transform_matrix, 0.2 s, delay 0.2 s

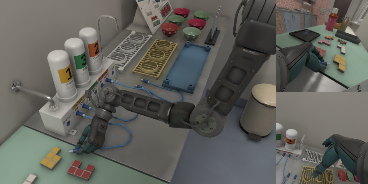R 461 -33 406, 8 5 -100, 96 -26 7, 96, tips 15 -12 123, 21 106 124, 4 106 125, -13 107 122. L 498 472 23, 55 46 -70, 65 -76 2, 1, tips 13 -35 124, 16 -59 125, 7 -44 66, -10 -41 58. Base. Camera 94 859 737, 31 -69 -65, -91 -41 0
right matrix: 0.260 0.962 0.082 0.461 0.963 -0.264 0.048 -0.033 0.068 0.067 -0.995 0.406; gripper: 0.096; thumb: 0.015 -0.012 0.123; index: 0.021 0.106 0.124; middle: 0.004 0.106 0.125; ring: -0.013 0.107 0.122
left matrix: 0.524 0.647 0.553 0.498 0.460 -0.762 0.455 0.472 0.717 0.016 -0.697 0.023; gripper: 0.001; thumb: 0.013 -0.035 0.124; index: 0.016 -0.059 0.125; middle: 0.007 -0.044 0.066; ring: -0.010 -0.041 0.058
base: 0.000 0.000 0.000

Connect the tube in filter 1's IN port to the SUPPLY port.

left matrix: 0.621 0.444 0.646 0.503 0.315 -0.896 0.313 0.460 0.717 0.009 -0.697 0.049; gripper: 0.000; thumb: 0.016 -0.051 0.118; index: 0.018 -0.043 0.119; middle: 0.007 -0.045 0.062; ring: -0.010 -0.043 0.056
